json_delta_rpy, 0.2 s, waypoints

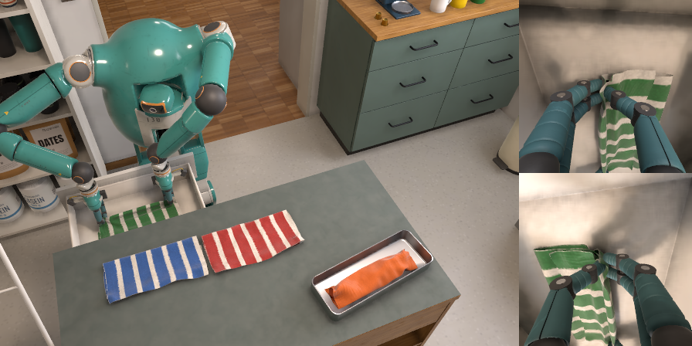R 299 -311 744, 8 0 -100, -100 1 -8, 0, tips 0 -8 144, 12 5 147, -12 5 145. L 296 -62 745, 8 0 -100, 100 -1 8, 0, tips 0 5 146, 12 -11 148, -12 -11 148. Base. Camera 1397 -86 2101, -62 21 -76, 33 94 -1

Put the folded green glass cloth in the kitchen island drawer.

{"right": {"position": {"x": -1.5, "y": -0.4, "z": -0.1}, "rotation": {"roll": -0.1, "pitch": 0.4, "yaw": 0.0}, "thumb": {"thumb_x": 0.0, "thumb_y": 21.6, "thumb_z": -13.0}, "index": {"index_x": 0.0, "index_y": -18.5, "index_z": -10.5}, "middle": {"middle_x": 0.0, "middle_y": -16.5, "middle_z": -8.7}}, "left": {"position": {"x": -1.0, "y": 0.2, "z": -0.5}, "rotation": {"roll": 0.0, "pitch": 0.0, "yaw": -0.1}, "thumb": {"thumb_x": 0.0, "thumb_y": -25.8, "thumb_z": -16.3}, "index": {"index_x": 0.0, "index_y": 24.5, "index_z": -11.8}, "middle": {"middle_x": 0.0, "middle_y": 22.4, "middle_z": -10.8}}}
